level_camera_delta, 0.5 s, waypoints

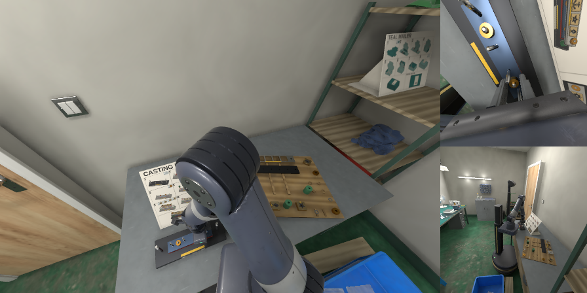R -81 719 183, 1 100 0, -21 0 98, 28. Base. Head 9 45. Camera 765, 0 71 71, 100 0 0

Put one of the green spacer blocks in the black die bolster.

R504454503500500500517 B500500500
